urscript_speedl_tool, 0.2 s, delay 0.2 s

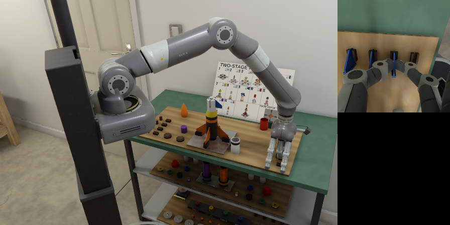R 421 867 1068, 0 100 0, -49 0 -87, 0, tips 0 -11 175, 30 116 164, 0 9 177, -30 119 162. Base. Camera 912, -4 50 87, 100 9 0

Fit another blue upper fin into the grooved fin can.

speedl(in_tool([-0.027, -0.003, -0.124, 0.00, 0.00, -0.11]), a=5)
rq_move(255)
set_thumb([0.000, 0.000, 0.000])
set_index([0.000, -0.026, 0.018])
set_middle([0.000, 0.000, 0.000])
set_ring([0.000, -0.024, 0.013])
set_base([0.000, 0.000, 0.00])
